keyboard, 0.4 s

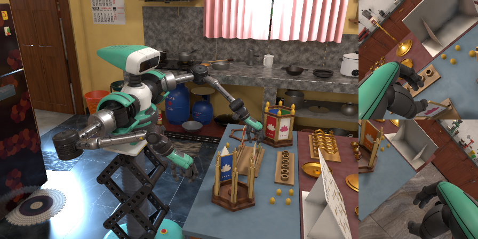R 3 700 1029, 0 100 0, 100 0 -5, 34, tips 15 22 124, 24 71 125, 6 71 125, -10 40 66, -21 39 60. L 392 807 1528, 4 100 -2, -92 5 38, 24, tips 15 -27 124, 23 -66 125, 7 -66 125, -10 -40 66, -22 -39 59. Base. Camera 1031, -1 40 92, 100 2 0

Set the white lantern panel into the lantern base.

L> d8 f22 w30 e1
